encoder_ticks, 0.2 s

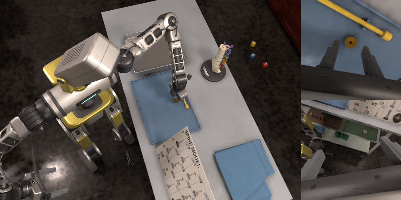R joints -23 54 46 127 -62 93 -75, 283 -287 317, 18 78 -60, 95 3 32, 110. L joints 78 103 -121 119 -111 52 108, 212 444 59, 0 0 -100, 100 -9 0, 44. Torso joints 476. Base. Camera 646 -107 1477, -33 27 -91, 62 79 1
1784,2664,2573,3489,1348,3109,1196,110,2933,3217,673,3407,780,2641,3276,44,476,0,0,2048

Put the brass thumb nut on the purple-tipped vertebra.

1784,2664,2573,3489,1348,3109,1196,110,2918,3185,646,3383,757,2598,3307,44,476,0,0,2048
